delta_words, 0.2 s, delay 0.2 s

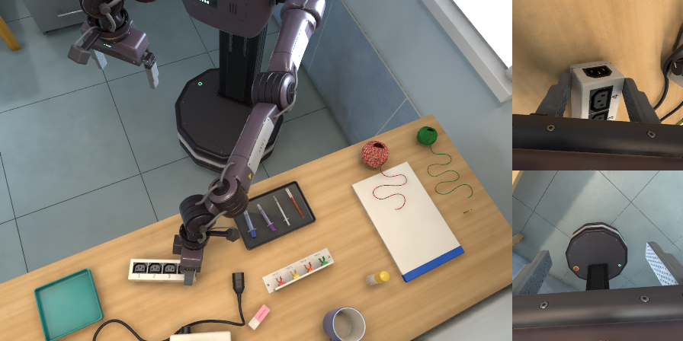R -210 665 492, 0 100 0, -94 0 35, 110. L -77 959 128, -11 90 -43, -1 -43 -90, 59. Camera 995, 9 92 38, 100 -9 0

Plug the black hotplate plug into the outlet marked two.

R right 0 tipaway 0 L right 7 down 1 away 4 tipaway 1 cw 12 tipright 1 close 3
